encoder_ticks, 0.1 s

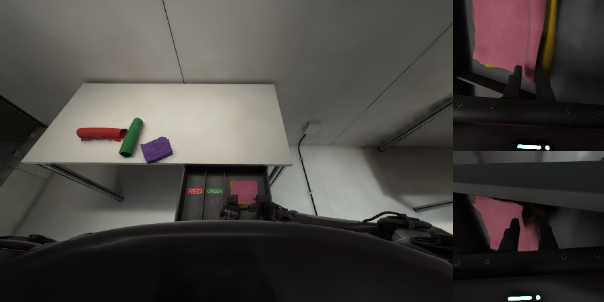R joints 17 44 -89 89 11 -36 -9, 328 -160 786, 44 13 -89, -90 0 -44, 27. L joints -15 -5 -43 71 28 -33 -75, 328 -43 786, 44 -12 -89, -90 0 -44, 19. Torso joints 944. Base. Head 0 58. Camera 122 -2 1641, 53 0 -85, 0 -100 0
2237,2552,1039,3055,2170,1634,1951,27,1883,1995,1564,2854,2367,1671,1192,19,944,0,0,2048,2048,2709

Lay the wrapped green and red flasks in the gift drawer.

2237,2569,1051,3083,2136,1621,1966,27,1873,2000,1563,2884,2373,1641,1182,19,944,0,0,2048,2048,2708
